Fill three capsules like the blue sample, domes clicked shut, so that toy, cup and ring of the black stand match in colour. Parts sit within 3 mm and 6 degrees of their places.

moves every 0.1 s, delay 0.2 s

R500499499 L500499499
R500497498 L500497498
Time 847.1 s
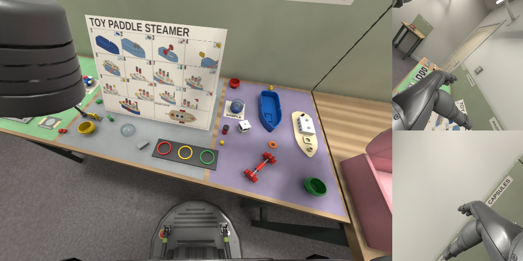C558 R519494349438495578578496562096t515488623i521606624m504606625r487607622l472604602e602513279 L438515325497509600600506502096t515512623i521394624m504394625r487393622l472396602e395493260 E499546

R500492497e500501503 L500492497e500494498
R500486496501500500500e499500505 L500487497501500500500e500489498
R500482496e499495503 L500483497e500485498
R500479497e498491501 L500479497e500483498
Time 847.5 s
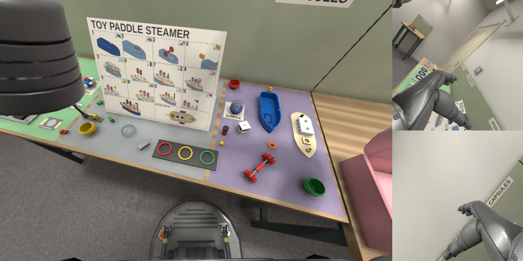C557 R519493350438495578578496562096t515488623i521606624m504606625r487607622l472604602e602515281 L438515326497509600600506502096t515512623i521394624m504394625r487393622l472396602e395494260 E499546

R500474498e497487500 L500474498e499482498
R500473499e497486499 L500474499e498482498
R500476499e498485498 L500477499e499482499
R500478499e498484498 L500478499e499482499
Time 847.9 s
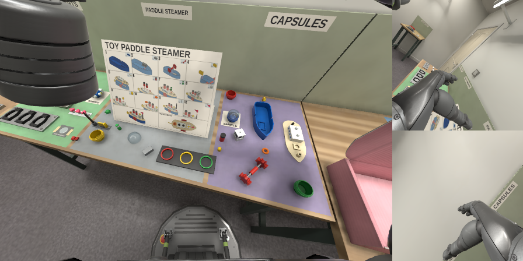C554 R519494355438494578578495562096t515488623i521606624m504606625r487607622l472604602e601521288 L438515332497508600600506503096t515512623i521394624m504394625r487393622l472396602e395497265 E499546

R500479499e498484498 L500478499e499482499
R500479499e498484498 L500478499e500483499
R500480500e499484497 L500480499e500483500
R500480500e499484498 L500480499e500483500
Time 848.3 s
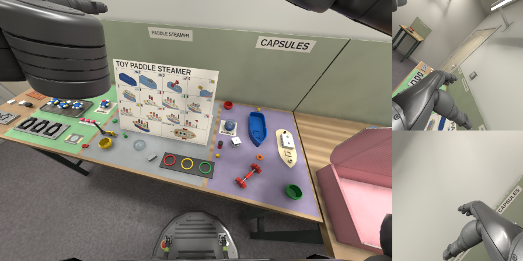C552 R519495361438495578578495562096t515488623i521606624m504606625r487607622l472604602e600525293 L438516338497508600600506502096t515512623i521394624m504394625r487393622l472396602e394500271 E499546

R500479499e498484498 L500478500e500482499
R500480499e499484498 L500480500e500483500
R501479500e499484498 L500480499e500483500
R501481500e499484498 L500481499e500483500
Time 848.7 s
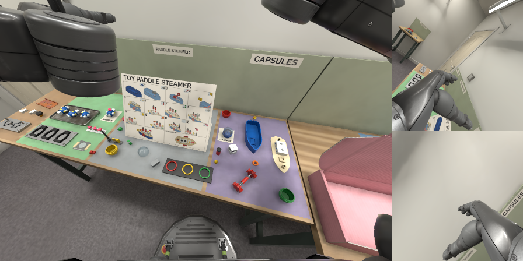C549 R519496366438494578578495562096t515488623i521606624m504606625r487607622l472604602e599528296 L438518343497508600600506502096t515512623i521394624m504394625r487393622l472396602e394502275 E499546

R500481499e498484499 L500480500e500483500
R499480499e498484500 L500480500e500483500
R500479500e498484500 L500480499e500482500
R500480500e498484500 L500480499e500482500
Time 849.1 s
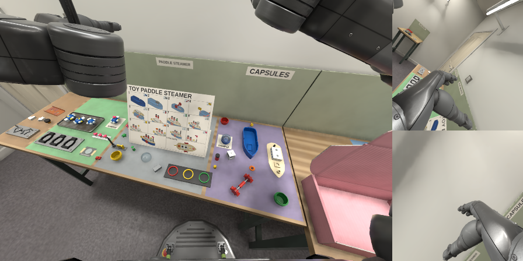C548 R519498370438495578578495562096t515488623i521606624m504606625r487607622l472604602e599531299 L438519347497508600600506502096t515512623i521394624m504394625r487393622l472396602e394504279 E499546

R500479500e498484500 L501478500e500482500
R500482500e498486501 L501481500e500483501
R501481500e498486501 L500480500e500482500
R501481499e498486501 L500481499e500482500
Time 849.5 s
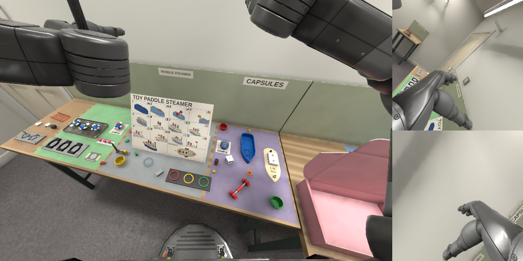C547 R519498373438495578578495562096t515488623i521606624m504606625r487607622l472604602e598533302 L438520349497509600600506502096t515512623i521394624m504394625r487393622l472396602e394506281 E499546

R500482499e498487502 L500483499e500483501
R500485499e499490503 L500486499e500483502
R500490499e499494503 L500490499e500487502
R500495499e498500503 L500495499499500500500
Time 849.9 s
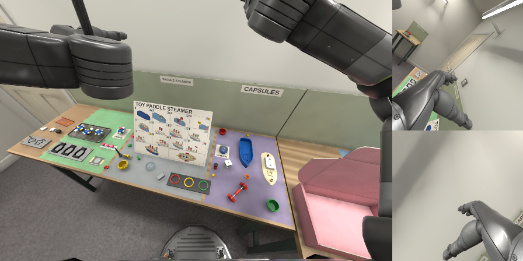C546 R519500375438495578578495562096t515488623i521606624m504606625r487607622l472604602e597536304 L438521351497508600600506502096t515512623i521394624m504394625r487393622l472396602e394507283 E499546

R500498499499500500500 L500498499
hold
hold
hold
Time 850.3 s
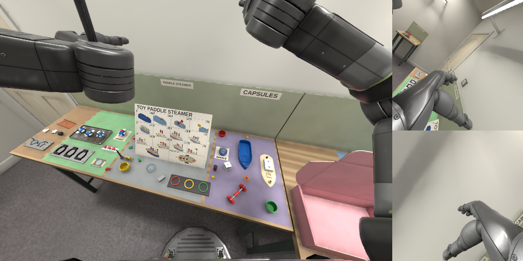C546 R519502375438495578578496562096t515488623i521606624m504606625r487607622l472604602e597538305 L438523351497510600600506502096t515512623i521394624m504394625r487393622l472396602e394507283 E499546

hold
Ri499500500m500496500
Ri497500500m500476497r500484501l500495502
Ri496500500m501450480r500456492l502471507
Ri495500500m502446456r502438465l506442491
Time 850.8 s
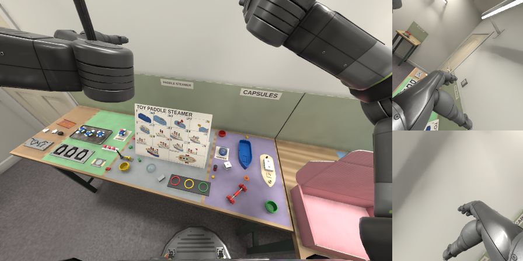C546 R519501375438495578578496562096t515488623i521606624m504606625r487607622l472604602e597538305 L438523351497509600600506502096t515512623i521394624m504394625r487393622l472396602e394507283 E499546

Rm502466457r503453448l507442463
Rm501488474r502479458l505468455
Rr501497481l501493468
Rm500499495l500500490
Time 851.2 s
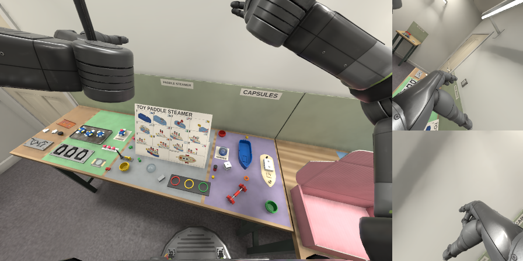C546 R519501375438495578578496562073t515488623i516605624m506546586r489542589l478545593e597538305 L438523351497509600600506502096t515512623i521394624m504394625r487393622l472396602e394507283 E499546

Rr500500498l501500498
R499500498500499501500r500501496l500501497
R496502499499497502500l500501497
R491506500497494505500r500500498
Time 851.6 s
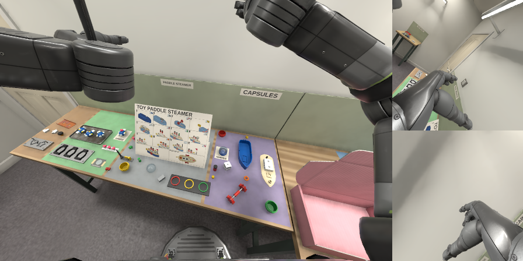C546 R519501375438495578578496562072t515488623i515605624m506544575r490539570l479538563e597538305 L438523351497509600600506502096t515512623i521394624m504394625r487393622l472396602e394507283 E499546

R484510500495491509500
R478515500492488513500e496511505
R473518499490484517500e495512505
R469521497487481521500e497517505
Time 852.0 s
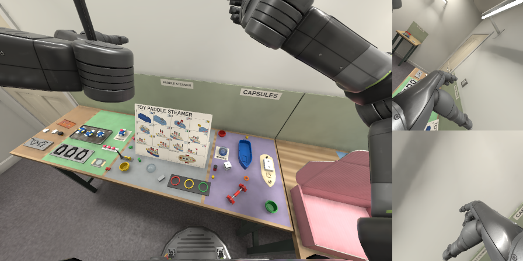C546 R516504376433494574574503567072t515488623i515605624m506544574r490540566l479539560e596541306 L438523351497509600600506502096t515512623i521394624m504394625r487393622l472396602e394507283 E499546

R466521494484479525500e495520506
R464521490480477529500e494523506
R464520487476476533500e492526506
R466516485473476537500e492529505
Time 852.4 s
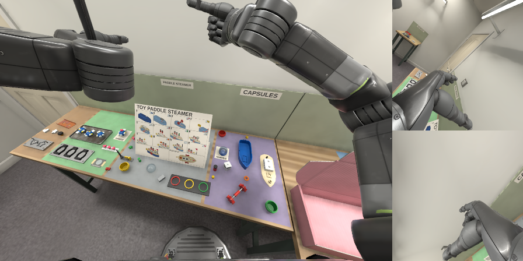C546 R503512375419484557550534580072t515488623i515605624m506544574r490540566l479539560e594548309 L438522351497509600600506502096t515512623i521394624m504394625r487393622l472396602e394507283 E499546

R470511483469475541500e491533504
R476506482465474546500e491537502
R484500484462475548500e490539500
R494495489458475551500e491539497
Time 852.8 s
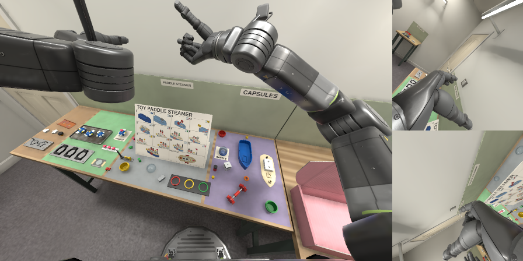C546 R487519369418457538492574566072t515488623i515605624m506544574r490540566l479539560e590561311 L438523351497509600600506502096t515512623i521394624m504394625r487393622l472396602e394507283 E499546

R504494496456475553500e490539495
R516494504455476555500e490541492
R528497513455477556500e489541489
R538504522455478559500e489541486
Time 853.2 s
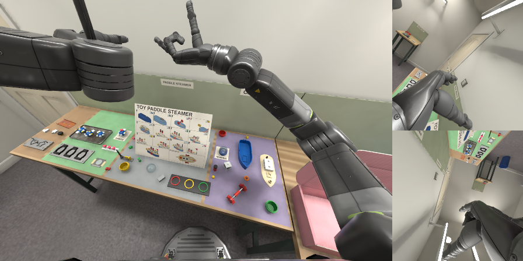C546 R483518364453428552415552495072t515488623i515605624m506544574r490540566l479539560e586578310 L438522351497509600600506502096t515512623i521394624m504394625r487393622l472396602e394506283 E499546

R547514529456480560500e489540483
R554526533459483561500e489539481
R559539536462486561500e488537479
R562554536465490561500e487537477
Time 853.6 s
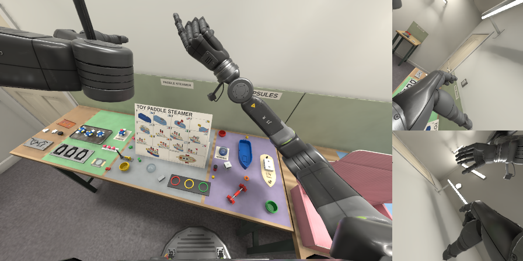C546 R501521375487452587421452462072t515488623i515605624m506544574r490540566l479539560e581596304 L438522351497509600600506502096t515512623i521394624m504394625r487393622l472396602e394507283 E499546

R560565531468495559500e488533476
R558576525470499557500e488530475
R555584517473503555500e488527474
R547586508476507549500e489524475
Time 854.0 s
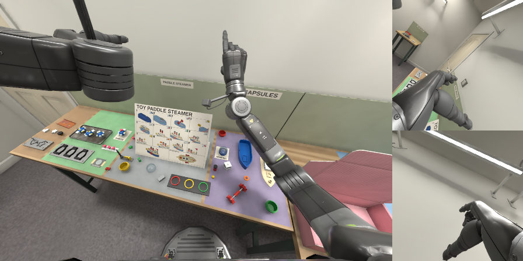C546 R527545391495497600501400497072t515488623i515605624m506544574r490540566l479539560e576611294 L438522351497509600600506502096t515512623i521394624m504394625r487393622l472396602e394506283 E499546

R541587499478510545500e490521476
R535583491481513540500e491518478
R529576486483514535500e492515480
R522566483485513529500e493512482
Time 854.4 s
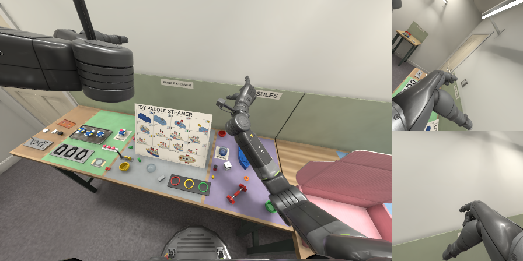C546 R548585396492529595571435526072t515488623i515605624m506544574r490540566l479539560e572622283 L438522351497509600600506502096t515512623i521394624m504394625r487393622l472396602e394507283 E499546

R517557481486512523500e494510484
R513546482489510518500e495507487
R509534485492508513500e496505491
R506521489495506508500e497503495
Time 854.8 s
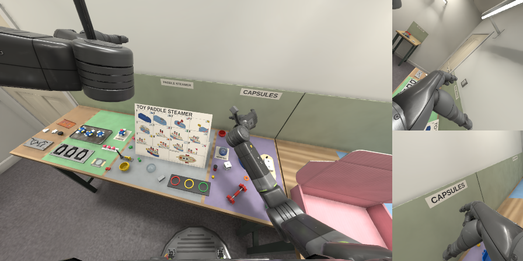C546 R559616389492546588596480519072t515488623i515605624m506544574r490540566l479539560e569628275 L438522351497509600600506502096t515512623i521394624m504394625r487393622l472396602e394507283 E499546

R502511494497503504500e498502498
hold
hold
R501498500500500500500
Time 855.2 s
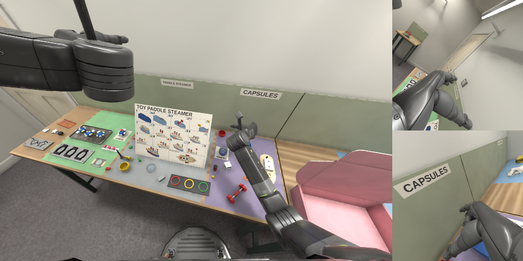C546 R561627384493553585599495511072t515488623i515605624m506544574r490540566l479539560e568629271 L438522351497509600600506502096t515512623i521394624m504394625r487393622l472396602e394507283 E499546

hold
R500499499t500501500i500496501
R498501501499498500500t500506502i500488502
R497505503497494499500t500511501i500483501
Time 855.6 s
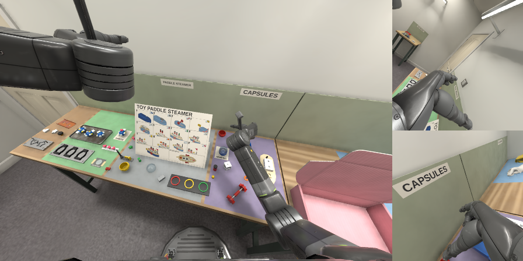C546 R561627384493553585599495511072t515488623i515605624m506544574r490540566l479539560e568629271 L438522351497509600600506502096t515512623i521394624m504394625r487393622l472396602e394506283 E499546

R495511506495491498500t500515501i500486501
R493515508493488498500i500496500 L501499499
R492518510492486498500t500507500i500499500
R492522511491485497500t500512500i501484499m500500498r500501498l500500499
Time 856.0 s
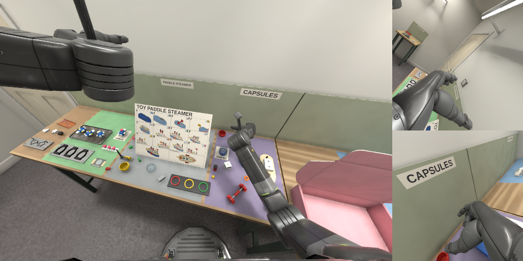C546 R559631386486558580598495522049t515501625i515588626m506544574r490540566l479539560e570629272 L438522351497509600600506502096t515512623i521394624m504394625r487393622l472396602e394506283 E499546

R491523511491485497500t500503500i500498500m501500500r500501500l501500500e513492509
R491524511491484498500t500511499i500491499m500500499r500500499l500500499e513490511
R491525511491485498500t500498500i500507500m500500501r500500501l500500501e509490511
R491524511492486498500t500497500e506490513
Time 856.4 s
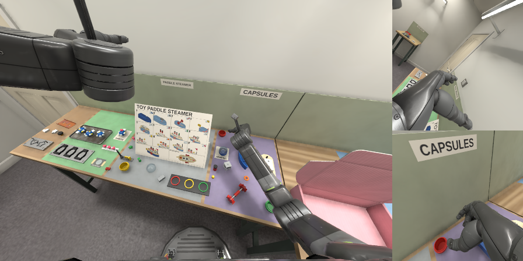C546 R555640390473568569591495541036t515511625i516579625m506544573r490540565l479539559e574626275 L438522351497509600600506502096t515512623i521394624m504394625r487393622l472396602e394506283 E499546

R492521509493487498500i500506500
R494518506494490498500
R496512504496493499500l500500499
R497506502498496499500
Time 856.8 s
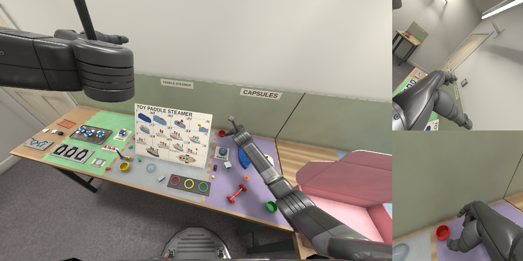C546 R551653395462577551579499561041t515509625i515585625m506544574r490540566l479539560e577622280 L438523351497509600600506502096t515512623i521394624m504394625r487393622l472396602e394507283 E499546

R499502500499498499500
hold
R500499500
hold
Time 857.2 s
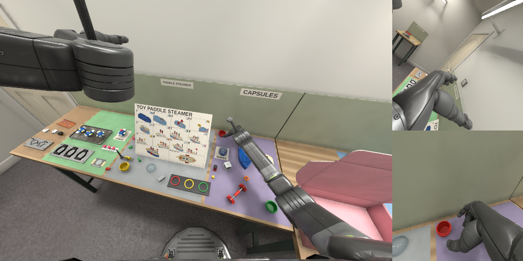C546 R549656396460579546575500566042t515508625i515585625m506544574r490540566l478539559e577621282 L438522351497509600600506502096t515512623i521394624m504394625r487393622l472396602e394506283 E499546

hold
R497501503
R492505509
R488510514
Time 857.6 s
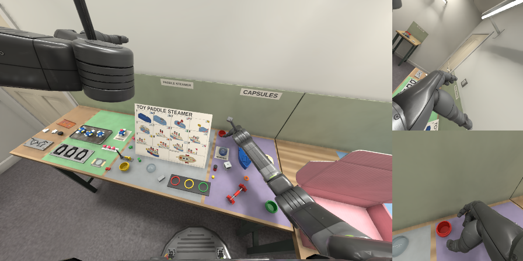C546 R549656396460579546575500566042t515508625i515585625m506544574r490540566l478539559e577620283 L438522351497509600600506502096t515512623i521394624m504394625r487393622l472396602e394506283 E499546

R487513516500500501500
R489513513
R493513508
R497510503
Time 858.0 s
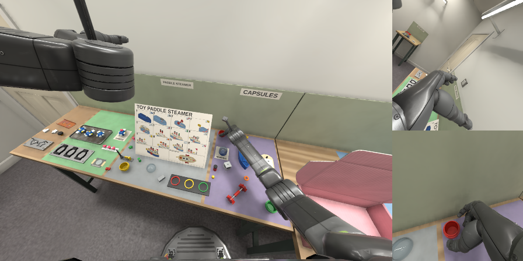C546 R544662403459579546575501566042t515508625i515585625m506544574r490540566l478539559e571619288 L438523351497509600600506502096t515512623i521394624m504394625r487393622l472396602e394506283 E499546

R499507501
R500503500
hold
hold
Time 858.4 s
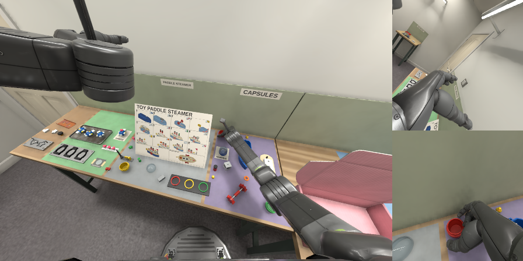C546 R543666404459579546575501566042t515508625i515585625m506544574r490540566l478539559e566618290 L438522351497509600600506502096t515512623i521394624m504394625r487393622l472396602e394506283 E499546

hold
hold
R500497499
hold
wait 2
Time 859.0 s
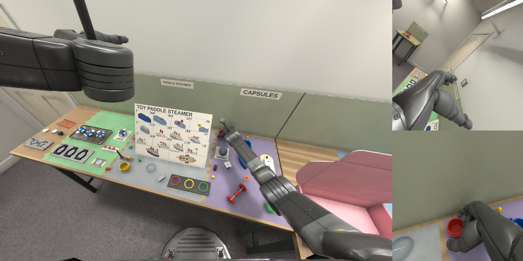C546 R543666405459579546575501566042t515508625i515585625m506544574r490540566l478539559e566618290 L438522351497509600600506502096t515512623i521394624m504394625r487393622l472396602e394506283 E499546

Rt500503500i500495500
Rt500504500i500494500
Rt500504500
Rt500504500i500495500
Ri500495500
Rt500503500i500495500
